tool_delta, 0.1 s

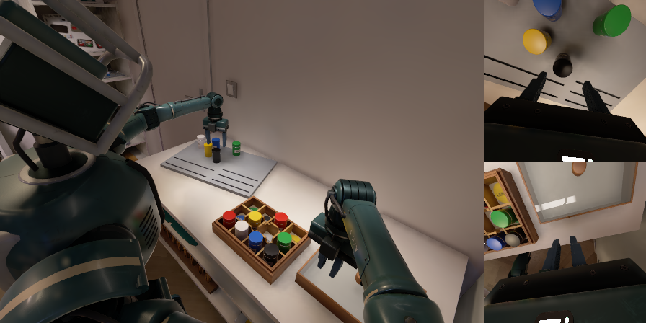R 207 488 332, 0 100 0, 70 0 -72, 20. L -114 531 1016, 1 100 -1, 95 -1 -31, 70. Base. Camera 1500, 1 53 85, 100 -2 0

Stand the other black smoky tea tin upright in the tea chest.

R500500500500500500500 L509492511501501500500 B500500500
